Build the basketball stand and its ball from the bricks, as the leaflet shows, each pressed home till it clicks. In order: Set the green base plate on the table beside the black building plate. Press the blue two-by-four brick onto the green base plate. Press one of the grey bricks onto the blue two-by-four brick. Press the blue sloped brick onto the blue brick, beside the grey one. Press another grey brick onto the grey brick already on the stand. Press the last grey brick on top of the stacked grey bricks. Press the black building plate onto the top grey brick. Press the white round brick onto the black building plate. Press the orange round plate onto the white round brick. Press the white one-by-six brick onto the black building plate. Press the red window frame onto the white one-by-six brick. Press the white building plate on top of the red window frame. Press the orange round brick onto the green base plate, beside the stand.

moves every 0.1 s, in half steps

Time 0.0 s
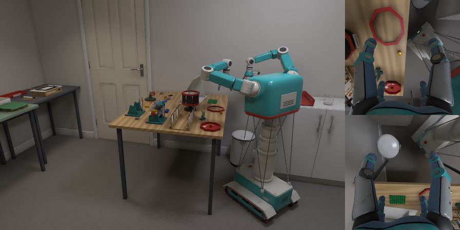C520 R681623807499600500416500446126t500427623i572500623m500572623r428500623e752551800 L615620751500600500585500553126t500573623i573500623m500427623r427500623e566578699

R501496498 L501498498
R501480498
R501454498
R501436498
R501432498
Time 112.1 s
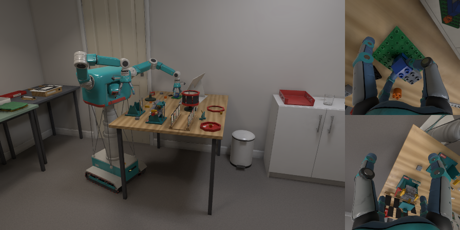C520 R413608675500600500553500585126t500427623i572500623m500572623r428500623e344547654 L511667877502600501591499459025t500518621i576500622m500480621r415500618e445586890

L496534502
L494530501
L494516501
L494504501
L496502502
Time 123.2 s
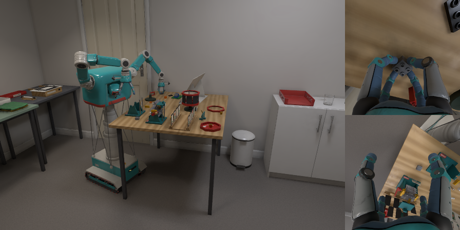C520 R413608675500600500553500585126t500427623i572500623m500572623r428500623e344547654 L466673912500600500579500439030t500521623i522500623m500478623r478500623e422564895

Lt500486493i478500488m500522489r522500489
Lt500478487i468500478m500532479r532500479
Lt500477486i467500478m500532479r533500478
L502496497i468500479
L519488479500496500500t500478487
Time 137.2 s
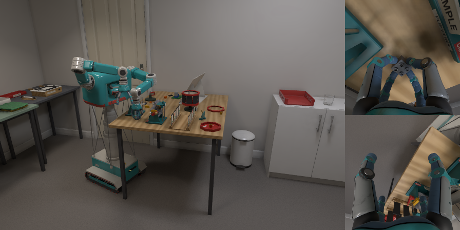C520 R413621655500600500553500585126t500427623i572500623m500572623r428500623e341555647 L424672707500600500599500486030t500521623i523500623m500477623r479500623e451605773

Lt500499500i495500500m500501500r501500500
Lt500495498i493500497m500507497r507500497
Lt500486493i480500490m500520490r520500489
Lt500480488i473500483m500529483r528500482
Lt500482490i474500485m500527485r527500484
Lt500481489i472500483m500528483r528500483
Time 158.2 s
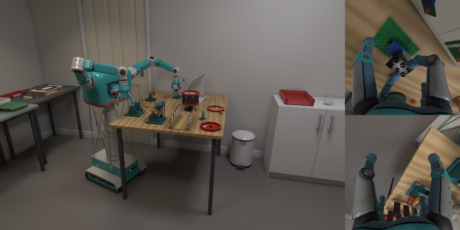C520 R412621655500600500553500585126t500427623i572500623m500572623r428500623e341555647 L508655870500600500591500460027t500521611i575500622m500481610r422500621e442579890

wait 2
Lt500498499m500503499
Lt500501500m500501500
Lt500502500m500498500
Lt500503500m500497500
Lt500504500m500495500
Lt500506500i506500497m500493500r495500497
Lt500504500i512500494r489500493
Li512500494m500496501r489500493
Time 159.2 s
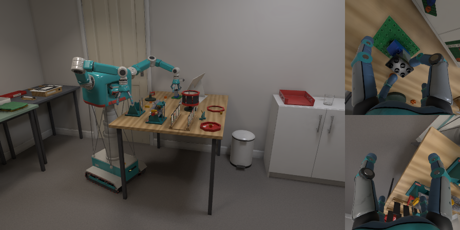C520 R413621655500600500553500585126t500427623i572500623m500572623r428500623e341555647 L508655870500600500591500460039t500527611i580500620m500475610r419500619e442579890

Li511500493r489500493
Li509500494m500499501r491500493
L499484502r492500494
L499462502i507500494
L500460500
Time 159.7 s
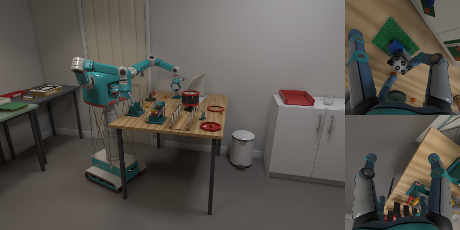C520 R413621655500600500553500585126t500427623i572500623m500572623r428500623e341555647 L508652870500600501591500460041t500528611i593500611m500473611r405500609e441578890

L498478499r499500499
Lt500500501
hold
L499496502r499500499
Lt500491500m500509500
L500500500t500487500m500512500
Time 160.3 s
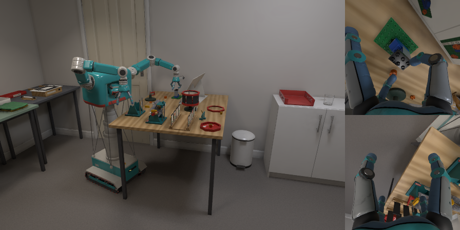C520 R413621655500600500553500585126t500427623i572500623m500572623r428500623e341555647 L508649870500600500591500460039t500526612i596500608m500474611r405500610e441577890

Lm500512500
L499502502t500490500m500512500
Lt500493500m500506500
L499500502t500498500m500506500
L500500500m500502499
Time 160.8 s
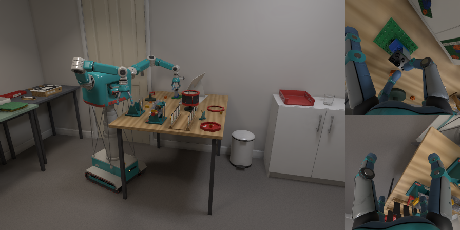C520 R413621655500600500553500585126t500427623i572500623m500572623r428500623e341555647 L508650870500600500591500460010t500511612i596500608m500488612r405500610e441578890

L500502500t500498497i499500501m500507496r499500499
Lt500498500i500500501m500501500
L497500501t500497498i499500501m500504497
L497500501t500495497i495500504m500507495r501500501
L499500502t500500501i500500499m500499501r497500497
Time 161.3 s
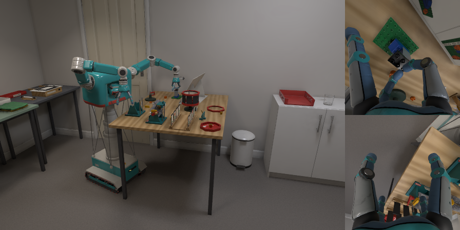C520 R413621655500600500553500585126t500427623i572500623m500572623r428500623e341555647 L508651870500600500591500460002t500509609i594500611m500493609r406500611e441578890

L499500502i503500497r497500497
L499500502i502500498r497500497
L500504500t500501501i502500498
L500508500i502500498r497500497
L499512502i503500498
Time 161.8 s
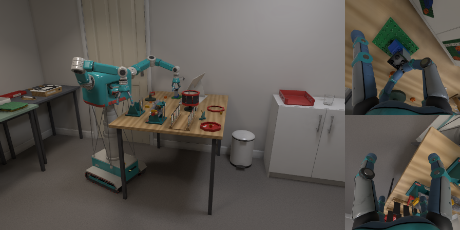C520 R413621655500600500553500585126t500427623i572500623m500572623r428500623e341555647 L508652870500600500591500460005t500510611i591500613m500491611r406500610e441578890

L497518501
L497522501
L498526499i504500496m500499501
L499526502m500498502
Lt500502502r498500498
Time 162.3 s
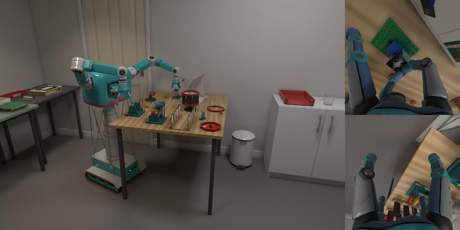C520 R412621655500600500553500585126t500427623i572500623m500572623r428500623e341555647 L508655870501600500592499460002t500508608i595500610m500493608r406500610e442579890

L496514502t500500501i500500501m500501501r499500499
L496496502t500498500i497500503m500505499r501500501
L497484501t500495498i495500504m500509495r503500503
L499476502t500495497i494500505r505500504
L497478501t500503503i503500497m500495504r497500497
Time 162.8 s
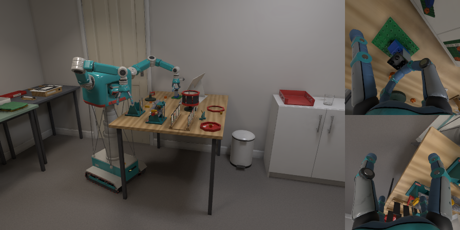C520 R413621655500600500553500585126t500427623i572500623m500572623r428500623e341555647 L508653870500600500591500460000t500506608i590500614m500496607r409500613e441578890

Li507500494m500494504
L500496500
Lr496500497
Li502500498
L499490502
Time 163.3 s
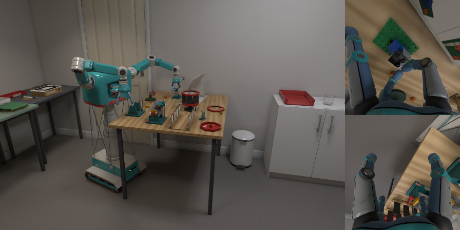C520 R413621655500600500553500585126t500427623i572500623m500572623r428500623e341555647 L508651870500600500591500460005t500509611i597500608m500491611r404500608e441578890

L499464502
L497442501
L497458501
L500484500
L500498500
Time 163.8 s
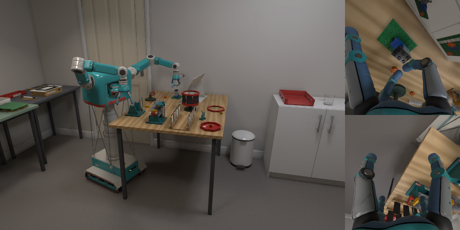C520 R412621655500600500553500585126t500427623i572500623m500572623r428500623e341555647 L508643870500600500591500460005t500509611i596500608m500490611r404500608e440576891

hold
B499500499
B492500493
B481500482
B468500474
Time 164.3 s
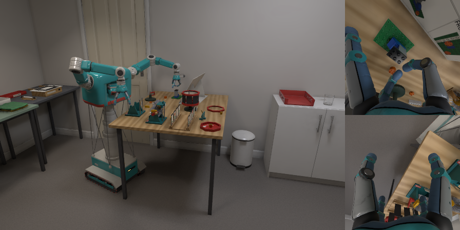C520 R406621655500600500556500583126t500427623i572500623m500572623r428500623e334555650 L508644866499600501590501456006t500509611i596500608m500490611r404500608e440576890

L495494504 B457499466
R494494503 L497496501 B449498455
B443498444
R498498499 L501498498 B439498435
L501498498 B438497430
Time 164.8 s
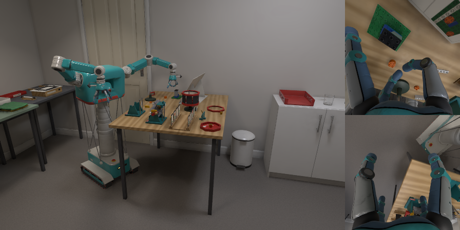C520 R365620667500600500568500574126t500427623i572500623m500572623r428500623e293555672 L497643861500600501583500444006t500509611i596500608m500490611r404500608e434576894

R500498500 B441497429
B446496427
L501500498 B454496429
B464496435
B477495446
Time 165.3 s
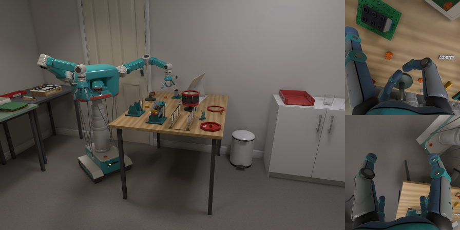C520 R327620682500600500578500563126t500427623i572500623m500572623r428500623e257555697 L486643855500600500574500432006t500509611i596500608m500490611r404500608e429576896

B490495459
R503500497 L500498498 B498495477
R504500499 L502498502 B500495497
R505496507 L500498510 B500494504
R499494506
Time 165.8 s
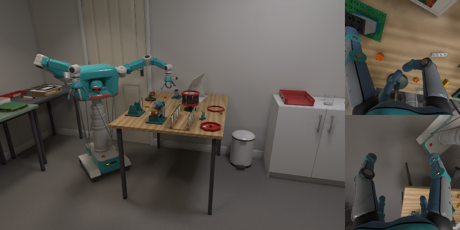C520 R317620683500600500581500558126t500427623i572500623m500572623r428500623e248555703 L487643846500600501569500428006t500509611i596500608m500490611r404500608e432576891

hold
hold
hold
hold
hold
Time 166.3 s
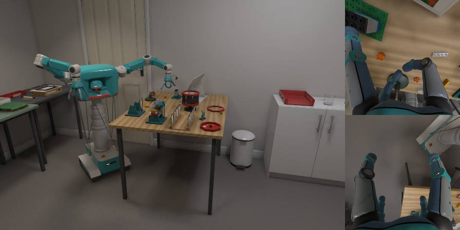C520 R318620683500600500581500558126t500427623i572500623m500572623r428500623e249555702 L487643847500600501570500428006t500509611i596500608m500490611r404500608e431576891

hold
L500498500
hold
hold
Lt500503502i499500501m500497502r501500501 B500500500
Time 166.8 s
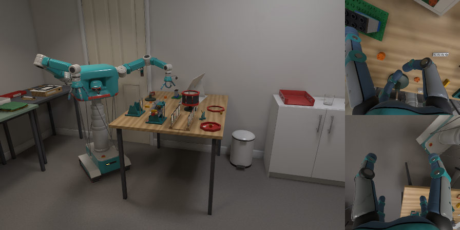C520 R318620683500600500581500559126t500427623i572500623m500572623r428500623e249555702 L487643847500600501570500428006t500509611i596500608m500490611r404500608e431576891

Lt500516511i493500505m500484511r507500505
Lt500537516i485500511m500461516r515500511
Lt500551512i480500513m500447512r521500513
Lt500546503i482500511m500451503r518500511
Lt500532496m500467496r512500506
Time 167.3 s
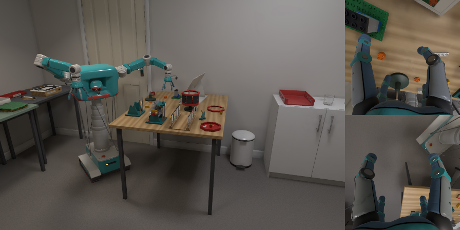C520 R318620683500600500581500559126t500427623i572500623m500572623r428500623e249555702 L487643847500600501570500428101t500557627i579500620m500443627r421500621e431576892

R498496502 Lm500484496
Li497500501
L500498500
L493500493t500490501i491500500m500508500r509500500
L482504480t500486501i488500500m500512500r512500500
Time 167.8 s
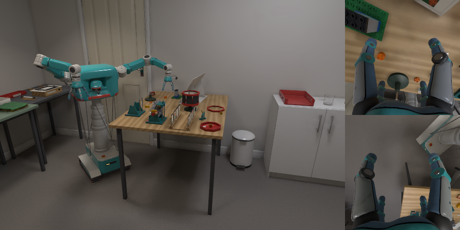C520 R318620683500600500581500559126t500427623i572500623m500572623r428500623e249555702 L486644846500600501570500428126t500571623i571500624m500429624r429500623e431576891

L473508470t500487500r511500499
L471508470500498500500t500492499i490500499m500509499r510500499
L468510465t500495499i490500499m500510499r511500499
L460514455t500496500i489500500m500511500r513500501
L457516451500498500500t500495500i488500500m500511500r513500500
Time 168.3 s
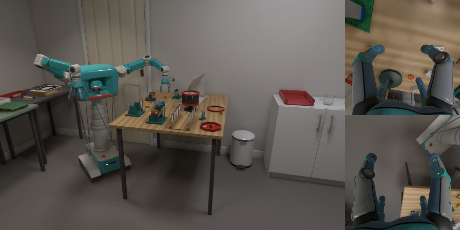C520 R318620683500600500581500559126t500427623i572500623m500572623r428500623e249555702 L478647837500600501570501429096t500556623i554500623m500446623r447500623e432577890

L460514455t500494500i488500500m500512500r513500500
L460512455498498500500t500493500i488500500m500512500r512500500
L456514453t500492500i488500500m500512500r512500500
L453516448500498500500t500492500i488500500m500512500r510500500
L452516445t500492500i495500500m500505500r505500500
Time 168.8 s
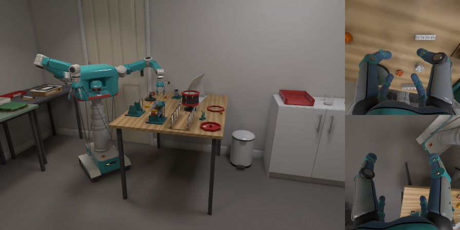C520 R318620683500600500581500559126t500427623i572500623m500572623r428500623e249555702 L466652823500600500572500430070t500546623i537500623m500462623r464500623e435581887

L455516450t500489500i495500500m500505500r504500500
L460514455498498500500t500488500i497500500m500503500
L460514455t500494499i488500497m500512497r511500497
L456514453500498500500t500498500i498500500m500502500r501500500
L460518455t500494499i492500498m500508498r508500498
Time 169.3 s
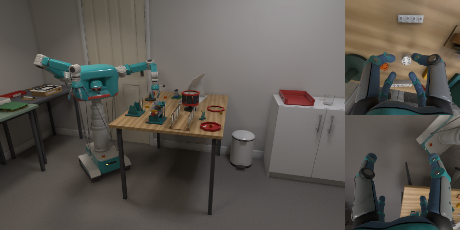C520 R318620683500600500581500559126t500427623i572500623m500572623r428500623e249555702 L454656810500600500573500432049t500534623i528500622m500472622r472500622e440587879

L473520470t500498500i504500501m500496501r496500501
L483526482498498500500
L488532489e505510487
L493528495
Lm500499500
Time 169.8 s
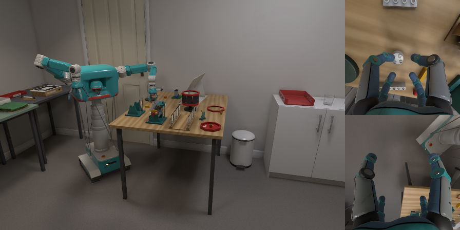C520 R318621683500600500581500559126t500427623i572500623m500572623r428500623e249556702 L450664804500600500574500432050t500532623i531500623m500468623r469500623e442591874

hold
L499498504
hold
L501500506500496500500
R500498502 L502504513500490500500
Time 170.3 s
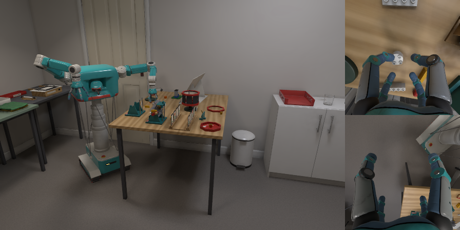C520 R318620683500600500581500559126t500427623i572500623m500572623r428500623e249556702 L450665805500600500574499433050t500532623i531500623m500468623r469500623e442591874

L501506516500484500500
L502508519500484500500
L503512515500488500500
L500522508
L500526502
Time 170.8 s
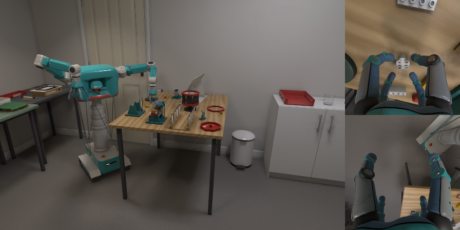C520 R318620683500600500581500559126t500427623i572500623m500572623r428500623e249556702 L450669808500600500581500442050t500532623i531500623m500468623r469500623e442592877

L500522500
L500514502
hold
hold
hold
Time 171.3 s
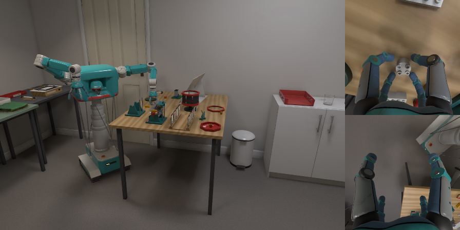C520 R318620683500600500581500559126t500427623i572500623m500572623r428500623e249556702 L450672808500600500581500442050t500532623i531500623m500468623r469500623e442593876

hold
hold
L498496500
hold
hold
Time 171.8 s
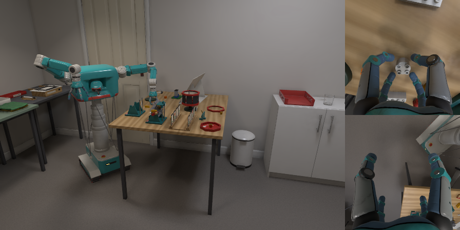C520 R318620683500600500581500559126t500427623i572500623m500572623r428500623e249556702 L450672808500600500581500442050t500532623i531500623m500468623r469500623e442593876

hold
L500496502t500493500i492500500m500508500r507500500
Lt500489500i488500500m500512500r511500500
Lt500489500i488500500r511500500
Lt500496500i497500500m500503500r503500500
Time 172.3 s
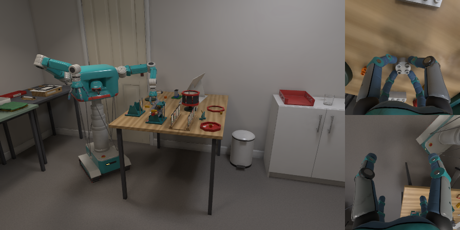C520 R318620683500600500581500559126t500427623i572500623m500572623r428500623e249556702 L450672808500600500581500442033t500523623i523500623m500477623r476500623e442593876

Lt500493498i489500496m500511496r511500496
Lt500485492i477500487m500523487r523500488
Lt500477486i467500477m500534477r533500478
Lt500477487i468500478r532500479
Lt500478487i469500479m500531479
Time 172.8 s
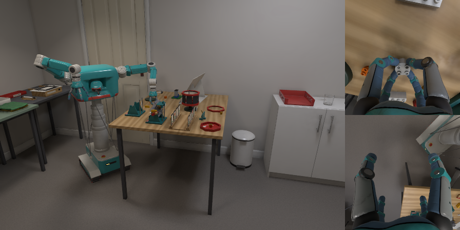C520 R318620683500600500581500559126t500427623i572500623m500572623r428500623e249556702 L450672808500600500581500442025t500519622i519500621m500481621r480500622e442593876

Lm500531480
hold
hold
L518480520500506500500
L540462543500512500500
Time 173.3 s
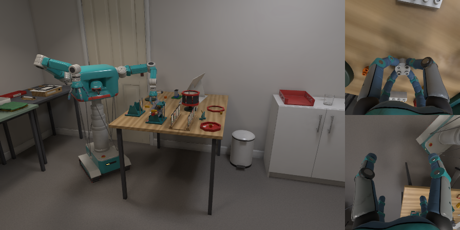C520 R318620683500600500581500559126t500427623i572500623m500572623r428500623e249556702 L452671810500600500580500440025t500519622i518500621m500481622r480500622e441592877

L559446563500516500500
L569438573500520500500
L576434578500522500500
L576434580502524500500
L577438583502524500500
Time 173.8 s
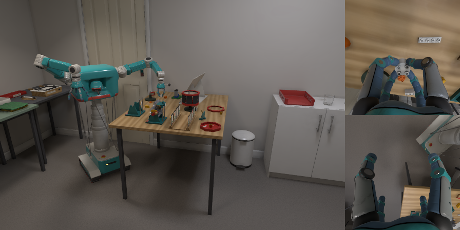C520 R318620683500600500581500559126t500427623i572500623m500572623r428500623e249556702 L471655829500600500568500427025t500519622i518500621m500481622r480500622e434581888

L579442583500524500500
L581452585500524500500
L584462588500524500500
L586470591500524500500
L584476588500524500500
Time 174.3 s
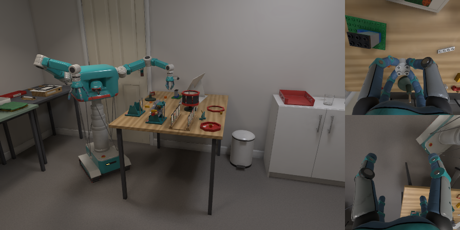C520 R318620683500600500581500559126t500427623i572500623m500572623r428500623e249556702 L494643852500600499550500414025t500519622i518500621m500481622r480500622e433579890

L579480583500522498500
L575482576500520498500
L559500563502518498500
L538528542502516500500
L520532524500512500500
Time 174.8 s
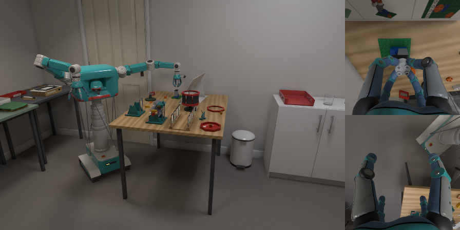C520 R318620683500600500581500559126t500427623i572500623m500572623r428500623e249556702 L511644870500600500534500406025t500519622i518500621m500481622r480500622e440589880

L506516509500506498500i470500481m499531480r532500479
hold
L500496502
hold
hold
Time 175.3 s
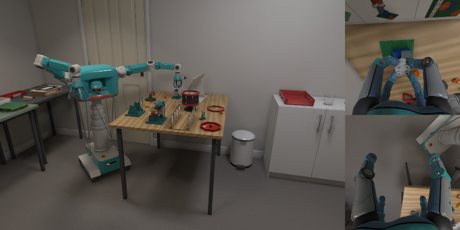C520 R318620683500600500581500558126t500427623i572500623m500572623r428500623e249556702 L512646871500600500531500405025t500519622i519500622m500481622r480500622e440590880

L490504510500498500500
L484508519500496500500
L488504518
hold
L498498500
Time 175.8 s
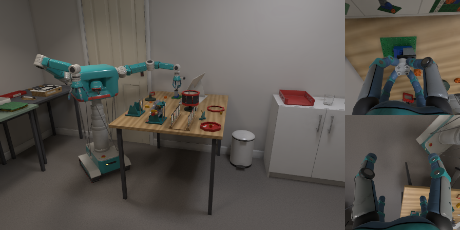C520 R318620683500600500581500559126t500427623i572500623m500572623r428500623e249556702 L510647874500600500533500406025t500519622i519500622m500481622r480500622e438589883

hold
hold
L500500502
L498504502
L498506502
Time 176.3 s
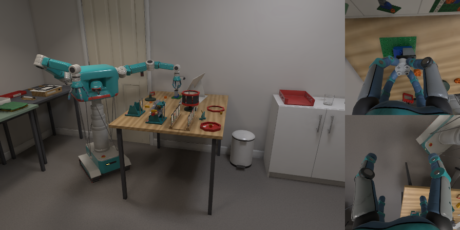C520 R318620683500600500581500559126t500427623i572500623m500572623r428500623e249556702 L510648873500600500533500406025t500519622i519500622m500481622r480500622e438589884

L500504502500498500500
L500504500
L500504502
hold
hold
